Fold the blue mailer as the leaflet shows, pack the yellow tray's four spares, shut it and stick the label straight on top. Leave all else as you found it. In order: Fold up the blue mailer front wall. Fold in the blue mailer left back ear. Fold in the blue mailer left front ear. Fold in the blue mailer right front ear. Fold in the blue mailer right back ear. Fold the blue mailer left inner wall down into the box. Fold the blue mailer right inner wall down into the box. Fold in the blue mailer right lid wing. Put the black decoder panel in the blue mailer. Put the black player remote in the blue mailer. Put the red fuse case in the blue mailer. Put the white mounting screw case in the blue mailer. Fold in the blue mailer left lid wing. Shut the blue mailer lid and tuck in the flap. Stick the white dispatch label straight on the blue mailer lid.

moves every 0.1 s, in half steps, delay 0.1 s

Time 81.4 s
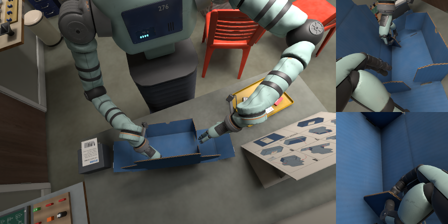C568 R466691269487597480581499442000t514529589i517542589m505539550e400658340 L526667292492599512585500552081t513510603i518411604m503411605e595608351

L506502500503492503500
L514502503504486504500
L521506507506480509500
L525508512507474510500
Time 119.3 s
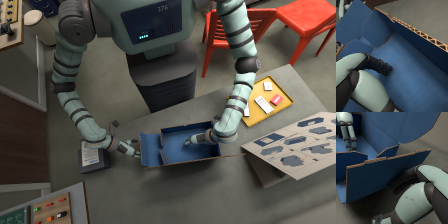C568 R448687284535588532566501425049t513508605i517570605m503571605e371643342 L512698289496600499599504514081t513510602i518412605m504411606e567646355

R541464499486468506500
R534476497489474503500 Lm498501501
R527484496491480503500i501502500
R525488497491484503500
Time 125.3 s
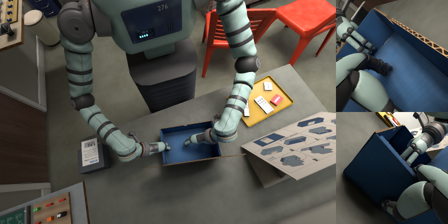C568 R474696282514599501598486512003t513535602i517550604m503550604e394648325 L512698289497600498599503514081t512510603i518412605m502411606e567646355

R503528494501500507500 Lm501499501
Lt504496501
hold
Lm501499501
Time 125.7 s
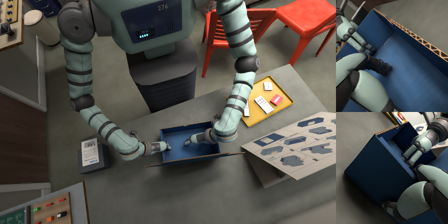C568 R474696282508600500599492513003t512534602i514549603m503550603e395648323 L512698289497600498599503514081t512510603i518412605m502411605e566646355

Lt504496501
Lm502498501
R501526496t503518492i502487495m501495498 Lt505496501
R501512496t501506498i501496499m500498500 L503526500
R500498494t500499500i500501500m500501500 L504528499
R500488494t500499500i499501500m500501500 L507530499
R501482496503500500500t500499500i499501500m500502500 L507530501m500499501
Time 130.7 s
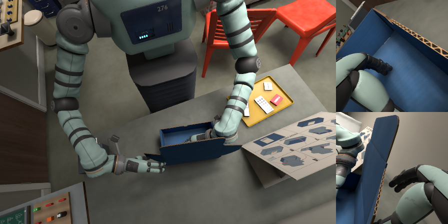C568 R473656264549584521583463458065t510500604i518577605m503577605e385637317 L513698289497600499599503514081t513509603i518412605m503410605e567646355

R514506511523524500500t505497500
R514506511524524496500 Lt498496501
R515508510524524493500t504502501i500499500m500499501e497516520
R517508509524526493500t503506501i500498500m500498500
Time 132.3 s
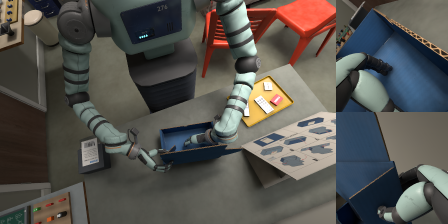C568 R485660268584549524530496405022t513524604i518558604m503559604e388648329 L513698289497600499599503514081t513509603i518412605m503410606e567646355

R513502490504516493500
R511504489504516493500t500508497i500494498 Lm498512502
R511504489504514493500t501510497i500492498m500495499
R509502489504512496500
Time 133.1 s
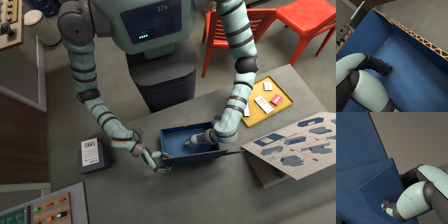C568 R487660265592538512512501401004t513533602i518549603m503551603e395655336 L513698289497600499599503514081t513509603i518412605m503410605e567646355

Ri500493499m500497499
Rt500509497m500496499
Rt500510497
Ri499492498m501496499
Rt501511496m501495499
Rt501512495
hold
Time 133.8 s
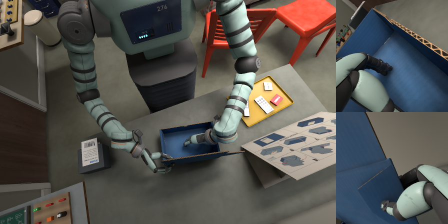C568 R487660264592537512512501401003t513533603i517548604m504549604e395655336 L513698289497600499599503514081t513510602i518412605m503410605e567646355

Ri500492497m500495497 Lm499511503
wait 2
R504500496
hold
R506502494500500500500
Lm498512503
R503500497m500494497
hold
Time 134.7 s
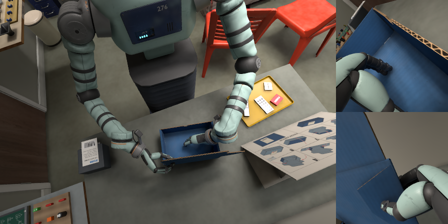C568 R487660264592536511512501401003t513533603i517548604m504548604e395655336 L513698289497600499599503514081t513509603i518412605m504410605e567646355

hold
hold
Lt497496500
Rt500512496m500493497
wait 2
R507502496 Lm498513503
R510504496500500503500t500508497i500495498m501495497
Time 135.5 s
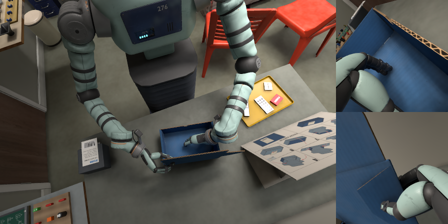C568 R487660264592537512512501401003t512532603i517548604m503548604e395655336 L513698289497600499599503514081t513509602i518412605m504410605e567646355

R508504500500500506500t500503499i500499500m500498499
R507502501499498507500t500499500i500501500m500501500
R506502503499494507500t500499500i500502500m500502500
R504502501499492507500i500501500m500501500
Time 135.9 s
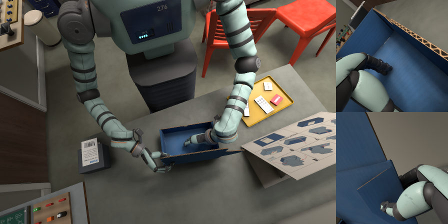C568 R487660265591540512513500401005t512531603i518549604m503549604e395655336 L513698289497600499599503514081t513509602i518412605m503410605e567646355

R501500501499488507500t500499500i500501500
R500500500499486507500t500497500i500503500m500502500
R499500499499486507500t500489500i500510500m500510500 Lm498514503
R497500500499484507500t500493500i500506500m500506500
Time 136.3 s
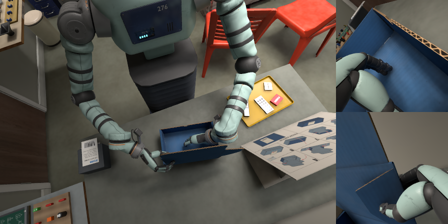C568 R487660266587545519522500402012t512528604i518552604m503552604e392652332 L513698289497600499599503514081t513509602i518412605m503410605e567646355

R496500499497484508500t501489501i500510501m500508501
R494498497496484510500t501491501i500504501m500503501
R494498500491486511500t501486500i500508500m500508500
R493496499489486511500t501492500i500502500m500503500
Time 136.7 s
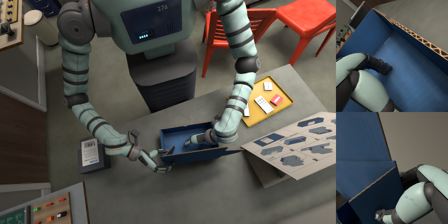C568 R485660267581551528533498406033t512516604i518562605m503560605e388647327 L513698289497600499599503514081t513509602i518412605m503410605e567646355

R494496497490486510500t501489499i500507500m500507500
R494496497491486511500t500499500i500504500m500504500
R493498496491486511500t500497500i500509500m500509500
R493496496491486508500t500500501i500505500m500505500
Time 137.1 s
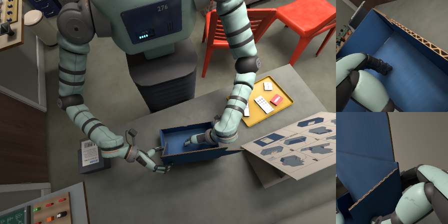C568 R482659268573560531544494410049t513507604i518568605m503567605e385643323 L513698289497600499599503514081t513509602i518412605m503410605e567646355

R493496493490484510500t500495500i500508500m500509500 Lm499515503
R492496491491482511500
R485498490496488507500t500496500
R475502491
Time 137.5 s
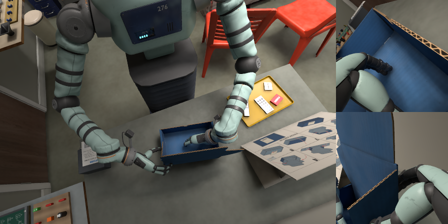C568 R480659268565567535554491417061t513503604i518577605m503577605e384639319 L513698289497600499599503514081t513509602i518412605m504410605e567646355

R463502491500502503500t500494500i500506500m500506500 Lm498515503
R455502494500506506500t500489499i500510499m500511500
R462506504500510511500t500489499i500510499m500511500
R473510512497514517500
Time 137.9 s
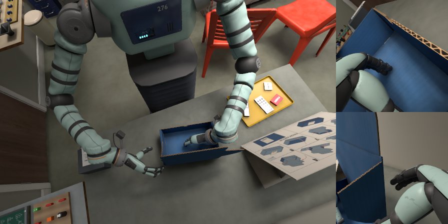C568 R471659267564570533553492415078t513494604i518585605m503585605e379636321 L513698289497600499599503514081t513509602i518412605m504410605e567646355

R487514521498518521500
R498516530498520524500 Lm498516503
R503514531497522525500
R503514528497522525500
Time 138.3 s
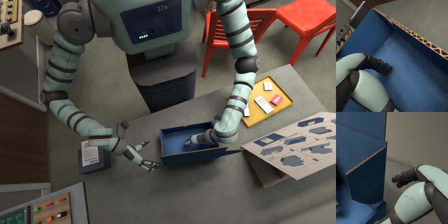C568 R467663273555580523541498409080t513489603i518589604m503589605e373635325 L513698289497600499599503514081t513509602i518412605m503410605e567646355

R503514528498522524500
R503514528498524524500
R503516528497524525500
R503516528497522525500
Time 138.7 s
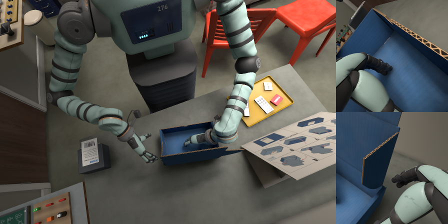C568 R467666280542590512524501403080t513489603i518589604m503589605e376639328 L513698289497600499599503514081t513509602i518412605m503410605e567646355

R507516524500518523500
R511518520500516520500
R518522513498510513500
R523522506500504506500
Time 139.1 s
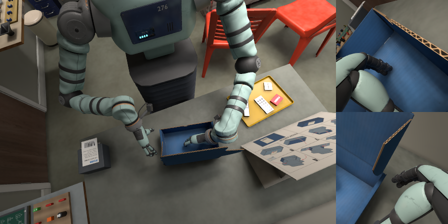C568 R468670286529596505510502400080t513489603i518589604m503589605e383645329 L513698289497600499599503514081t513509602i518412605m503410605e567646355

R518518502501502504500
R516512499
R509506497 Lm499517503
R504502496
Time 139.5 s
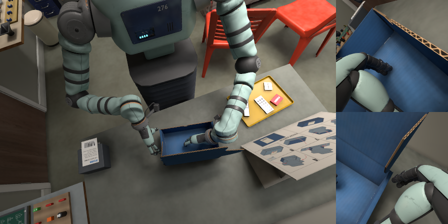C568 R471673287527596504508502400080t513489603i518589604m503589605e388649330 L513698289497600499599503514081t513509602i518412605m503410605e567646355

hold
hold
Lm499517502
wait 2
L508508500
L508486500
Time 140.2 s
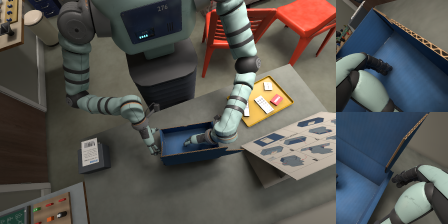C568 R471674287527596504508502400080t513489603i518589604m503589605e388649330 L513698289497600499599503514081t512509602i518412605m503410605e567646355

L507472499t499499501
L501462501t502503501m500499500
L497444506m501488499
L500426506t502494501i500503501m501504498
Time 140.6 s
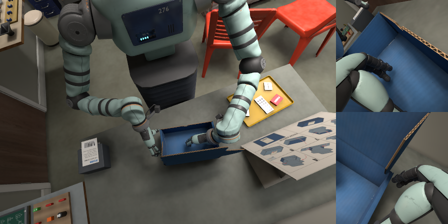C568 R472674285527596505508503400080t513489603i518589604m503589605e388649330 L514692289499600500599501514078t511508603i518412605m502423607e569644354

L508422509t501485501i500509501m501505498
L520428514501502501500t500486501i500512501m500509499
L539448526501504501500t500495500
L558468539501508499500t500496500i500504498
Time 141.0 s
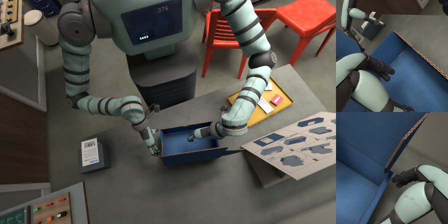C568 R471674286527596505508503400080t513489603i518589604m503589605e388649330 L517676291499600500599501513058t513495605i518423607m503427605e577638353

L570484549501508499500t500499500i500501499
L579494554501508501500t500490500i500499501m500503500e548490557
L582496554501510501500t500499500i500501500m501500500e545488563
L582498554500510500500t500497500i500502500m500501500
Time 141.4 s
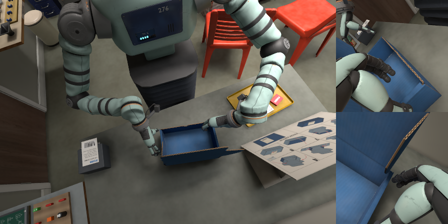C568 R471674286527596505508503400080t513489603i518589604m503589605e388649330 L533673302499600500600501507052t513491605i518424606m503429605e588634363

L582498554501510499500t501490499i500509499m500504499
R499500501 L583498556501510499500t500502500i500499500m500499500
L582502554501510501500t500502500i500499500m500499500
L582506554501510501500t500507500i500499499m500497500
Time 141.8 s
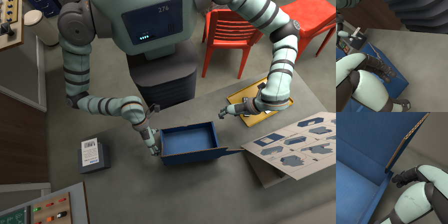C568 R471674286527596505508503400080t513489603i518589604m503589605e388649330 L551673313499600500600501500046t513488605i518428606m503430605e598629377

L579510554501508499500t500504500i500501499
L577514553501508499500e515484552
L573514549501508499500
L565512543501508499500
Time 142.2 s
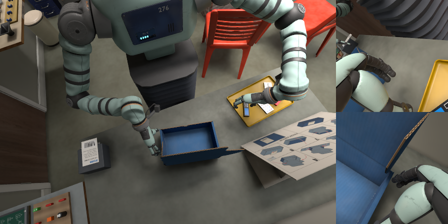C568 R471674286527596505508503400080t513489603i518589604m503589605e388649330 L569676325499600500600501494052t513493605i518428605m503428605e603624390

L546508533501506499500
L527504521
L513500510
L503498503499502499500
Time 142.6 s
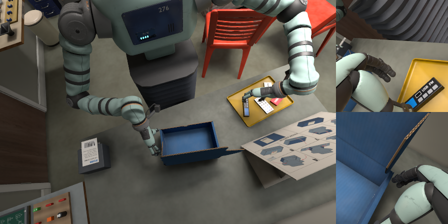C568 R472674286527596505508503400080t513489603i518589604m503589605e388649330 L578678331499600501600501490052t513493605i518428605m503428605e604621396

hold
hold
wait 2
L496496504
L496496507
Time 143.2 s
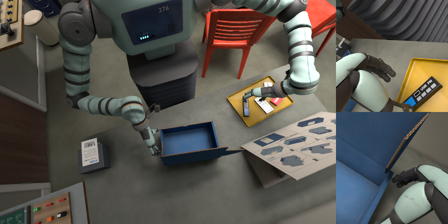C568 R472674286527596505508503400080t513489603i518589604m503589605e388649330 L579678331499600500599501489052t513493605i518428605m503428605e604620396

hold
hold
hold
L497506503t500495500i500505500m500505500
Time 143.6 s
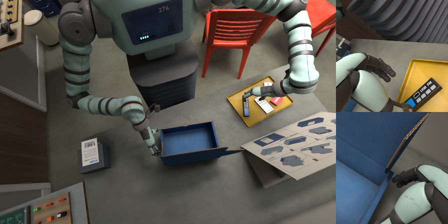C568 R471674286527596505508503400080t513489603i518589604m503589605e388649330 L578677332499600500599501489052t513493605i518428605m503428605e604620397

L496518501
L494534503t500499500i500501500m500500501
L496544504t500495500i500504500m500501500
L494550503t500499500i500501500m500502500
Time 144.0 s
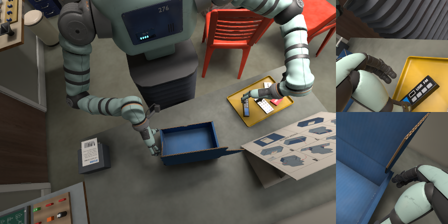C568 R471674286527596505508503400080t513489603i518589604m503589605e388649330 L578684332499600501599501489046t513489605i518432605m503431606e603623397

L494550503t500495499i500504500
L497542503t500501500i500500501
L499532501500500497500t500501500i500499500
L499522501i500499500
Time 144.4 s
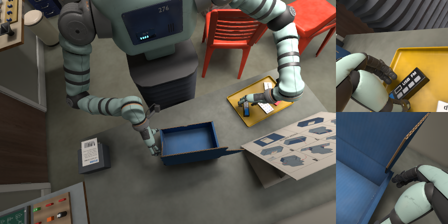C568 R472674286527596505508503400080t513489603i518589604m503589605e388649330 L577694332499600501599501489040t513486604i518434606m503433605e599630396

L499512501
L497504500
hold
hold
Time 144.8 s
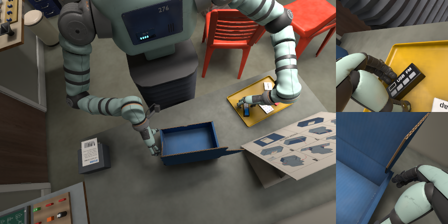C568 R471674286527596505508503400080t513489603i518589604m503589605e388649330 L577697332500600501599500489042t513488605i518434605m503434605e598632395

Lt500497500i500503500m500503500
Lt500495500i500505500m500505500
Lt500495500i500505500m500505500
Lt500495500i500505500m500505500
Lt500496500i500505500m500505500
Lt500496500i500505500m500505500
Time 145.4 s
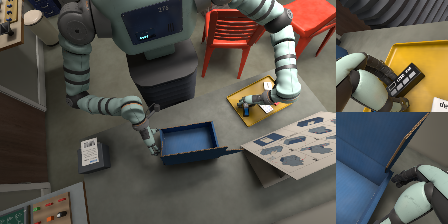C568 R471674286527596505508503400080t513489603i518589604m503589605e388649330 L577697332500600501599500489031t513483605i518439605m504439605e598632395

Lt500496500i500505500m500505500
Lt500495500i500505500m500505500
Lt499500500i500505500m500505500
Lt500496499i500502499m500501499
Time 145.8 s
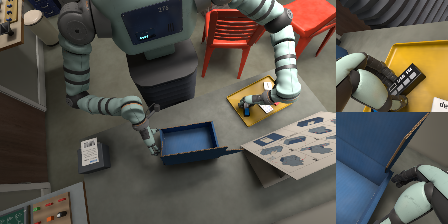C568 R471674286527596505508503400080t513489603i518589604m503589605e388649330 L577697332500600501599500489023t513479605i518444606m504444606e598632395

Lt501489497i500505498m500502498
Lt502481495i500508497m500503498
Li500509497m500505498
Li499510497m500506498
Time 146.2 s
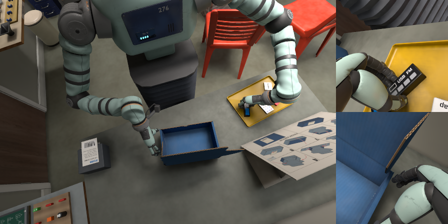C568 R471674286527596505508503400080t513489603i518589604m503589605e388649330 L577697332500600501599500489021t513478604i518445605m503445605e598632395

Lt501484495
hold
hold
L499488501
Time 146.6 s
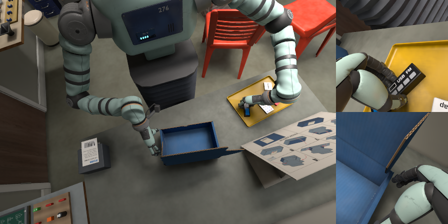C568 R471674286527596505508503400080t513489603i518589604m503589605e388649330 L577697332500600501599500489020t513477604i517445605m503445605e598632395

L497476503
L492462497
L482450487500498500500
L465444476500496500500
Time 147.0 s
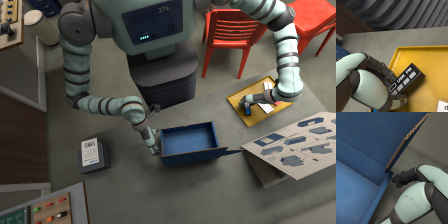C568 R472674286527596505508503400080t513489603i518589604m503589605e388649330 L577693332500600501599500489020t513477604i517445605m503445605e600629395

L449444466500494500500
L440446456499492501500
L433448448499492501500e492506455
L428452447500492500500e486510446
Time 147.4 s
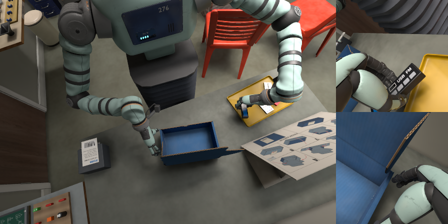C568 R471674286527596505508503400080t513489603i518589604m503589605e388649330 L567681324500600500600500494020t513477604i517445605m503445605e601626390

L424460446500490500500
L423472444499490501500
L423482441499492501500
L421490440499492501500
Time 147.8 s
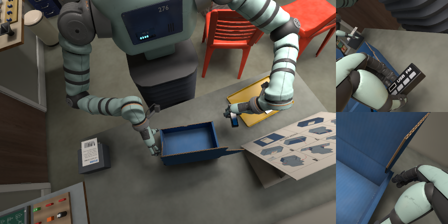C568 R471674286527596505508503400080t513489603i518589604m503589605e388648330 L551673312500600501600500501020t513477604i517445605m503445605e597629377

L420494441499490501500t500484495i500511497
L420496441499490501500
L420498441499492501500
L424504446499492499500e443518442
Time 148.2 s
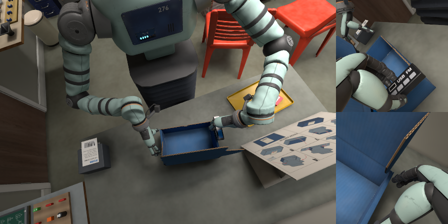C568 R471674286527596505508503400080t513489603i518589604m503589605e388648330 L533672298500600501600500507020t513477604i517445605m503445605e588632361

L433514451499492499500
L451536464499494501500
L469558477
L486572491
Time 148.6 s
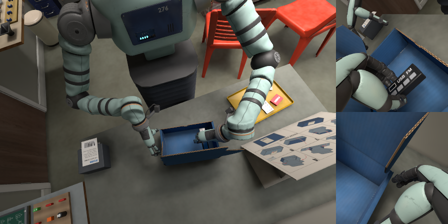C568 R471674286527596505508503400080t513489603i518589604m503589605e388649330 L519677287500600501599500512020t513478604i517445605m503445605e576636351

L497576500
L501564504
L501548504
L501530501499498499500
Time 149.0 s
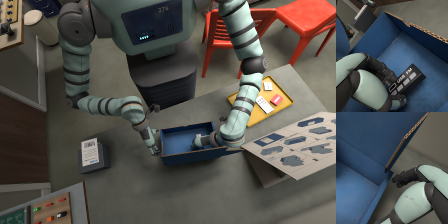C568 R471674286527596505508503400080t513489603i518589604m503589605e388649330 L517692285499600501599500513020t512478604i517445605m503445605e569642351

L500516503t501488497i500508498m500504499
L500506503t500496499i500503499m500502499
Lt500501500i500499500m500499500
Lt500501500i500499500m500499500
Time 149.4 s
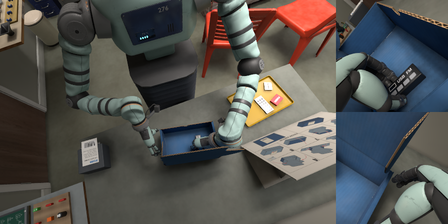C568 R471674286527596505508503400080t513489603i518589604m503589605e388649330 L517697285500600501599500513021t512478604i517445605m503445605e567643352

Lt500501500i500498500m500498500
Lt500502500i500498500m500497500
Lt500504500i500496500m500496500
Lt500503500i500496500
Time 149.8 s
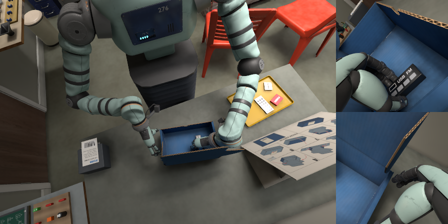C568 R471674286527596505508503400080t513489603i518589604m503589605e388649330 L517697286500600501599500513025t512480604i517443605m503442605e568643352

hold
hold
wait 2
L501494501
L501484501
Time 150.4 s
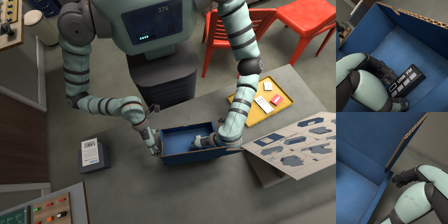C568 R471674286527596505508503400080t513489603i518589604m503589605e388649330 L517697285500600501599500513031t512483604i517439605m503439605e568643352

L499470501
L499448501
L500430503t500502500i500498500m500497500
L507422507t500508500i500492500m500492500
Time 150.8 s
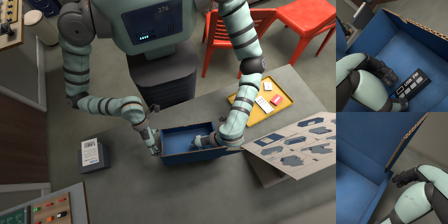C568 R471674286527596505508503400080t513489603i518589604m503589605e388649330 L517691285500600500599500513031t512483604i517439605m503439605e570641351

L515422510500498500500t500513500i500487500m500487500
L532440522501496501500t501517500i500483500m500483500
L551460532501494501500
L568478540500492500500e548494551
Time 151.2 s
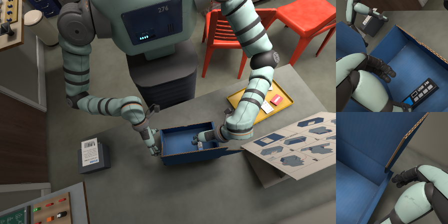C568 R471674286527596505508503400080t513489603i518589604m503589605e388649330 L521676288500600500599500515056t512495605i518426606m503426606e579635352

L577490547500490500500t500503500
L580496550501488501500
L582496549501488501500
L582496549501490499500
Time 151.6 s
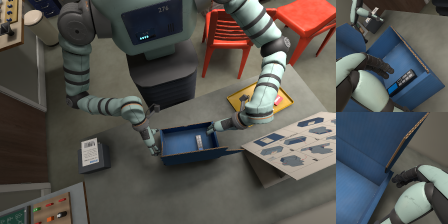C568 R471674286527596505508503400080t513489603i518589604m503589605e388649330 L537673297500600500597500523070t513502605i518420606m503419605e590633366

L582498549501490499500
L580500547500490500500
L580502547500488500500e525484568
L579504549501488499500e519484565
